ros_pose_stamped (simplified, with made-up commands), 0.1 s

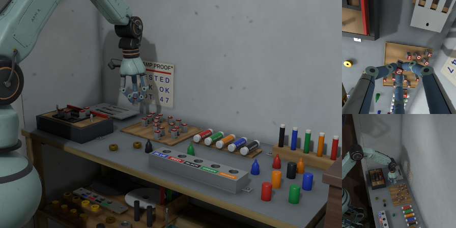R 496 100 120, 6 -3 -100, 98 -18 7, 13, tips 0 -13 146, 14 8 146, -13 8 146. Base. Camera -409 -1071 517, 65 70 -29, 74 -68 1
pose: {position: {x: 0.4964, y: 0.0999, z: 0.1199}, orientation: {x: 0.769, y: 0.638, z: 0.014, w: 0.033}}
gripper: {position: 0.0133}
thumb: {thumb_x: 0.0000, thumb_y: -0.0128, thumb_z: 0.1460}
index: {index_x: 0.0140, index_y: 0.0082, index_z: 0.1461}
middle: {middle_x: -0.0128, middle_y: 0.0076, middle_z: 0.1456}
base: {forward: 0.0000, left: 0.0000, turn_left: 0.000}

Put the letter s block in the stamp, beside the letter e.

pose: {position: {x: 0.4495, y: 0.1471, z: 0.1202}, orientation: {x: 0.893, y: 0.450, z: 0.001, w: 0.027}}
gripper: {position: 0.0000}
thumb: {thumb_x: 0.0000, thumb_y: -0.0035, thumb_z: 0.1417}
index: {index_x: 0.0008, index_y: 0.0005, index_z: 0.1394}
middle: {middle_x: 0.0000, middle_y: 0.0023, middle_z: 0.1386}
base: {forward: -0.0001, left: 0.0000, turn_left: 0.000}
